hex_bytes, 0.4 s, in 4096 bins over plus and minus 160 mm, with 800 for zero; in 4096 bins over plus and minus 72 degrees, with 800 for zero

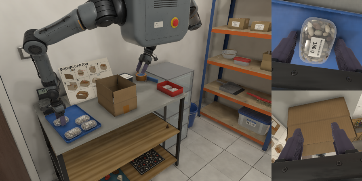R 18 488 1327, -43 85 -32, 59 0 -80, 57. L -512 693 998, 0 100 0, -65 0 76, 76. Base. Camera 714, -2 44 90, 100 3 0

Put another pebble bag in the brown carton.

80080080080080080065A800800800800800800925800800800
